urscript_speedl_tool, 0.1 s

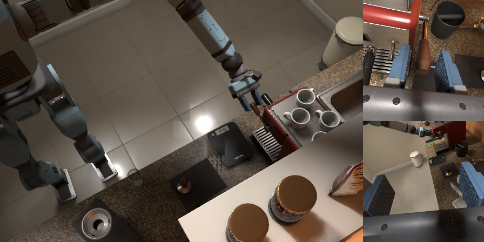R -629 861 261, 90 7 42, 41 15 -90, 94. L 191 1149 661, 42 51 -75, -87 -1 -49, 38. Camera 1435, -5 88 46, 100 6 0

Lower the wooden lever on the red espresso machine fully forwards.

speedl(in_tool([0.000, 0.000, 0.000, 0.00, 0.00, 0.00]), a=5) # right
rq_move(0) # right
speedl(in_tool([-0.028, -0.007, -0.124, 0.00, 0.00, 0.00]), a=5) # left
rq_move(125) # left
